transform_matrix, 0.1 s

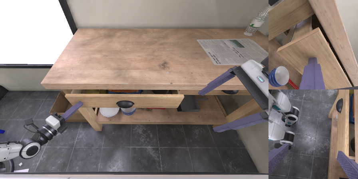R 332 -260 246, 1 42 -91, 100 -1 0, 128. L 462 299 54, 88 -42 -22, 5 -38 92, 0. Base. Head 0 52. Camera 145 0 590, 62 0 -79, 0 -100 0
right matrix: 0.006 1.000 0.006 0.332 0.908 -0.008 0.418 -0.260 0.418 0.003 -0.908 0.246; gripper: 0.128
left matrix: 0.465 0.048 0.884 0.462 0.828 -0.377 -0.415 0.299 0.313 0.925 -0.216 0.054; gripper: 0.000
base: 0.000 0.000 0.000
head: 0.001 0.906

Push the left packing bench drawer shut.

right matrix: 0.006 1.000 0.005 0.332 0.909 -0.007 0.417 -0.260 0.417 0.002 -0.909 0.246
left matrix: 0.426 0.056 0.903 0.481 0.855 -0.351 -0.382 0.298 0.295 0.935 -0.197 0.054
head: 0.002 0.906
